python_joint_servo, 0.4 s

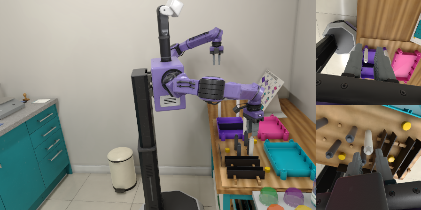R joints 119 70 48 118 -63 -87 54, 434 -310 985, -1 0 -100, 26 -97 -1, 28. L joints 134 72 69 106 -21 -136 -21, 440 360 1219, 0 0 -100, 96 -28 0, 25. Torso joints 836. Base. Camera -27 -1362 1550, 0 94 -33, 100 -4 -9
right.servo_j([2.079, 1.227, 0.837, 2.059, -1.091, -1.513, 0.943])
right.gripper.move(0.028)
left.servo_j([2.334, 1.261, 1.209, 1.847, -0.360, -2.373, -0.368])
left.gripper.move(0.025)
torso.move(0.836)
base.move(0.000, 0.000, 0.000)

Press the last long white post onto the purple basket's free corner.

right.servo_j([2.049, 1.212, 0.828, 2.046, -1.124, -1.470, 0.932])
left.servo_j([2.333, 1.260, 1.209, 1.846, -0.361, -2.373, -0.369])
